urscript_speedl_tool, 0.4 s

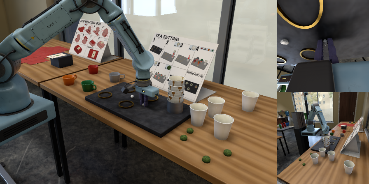R 17 490 974, 0 100 0, 72 0 -70, 12. Base. Camera 505, 0 41 91, 100 1 0

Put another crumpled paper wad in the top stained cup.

speedl(in_tool([0.005, 0.013, -0.164, 0.00, 0.00, 0.00]), a=5)
rq_move(226)
set_base([0.000, 0.000, 0.000])
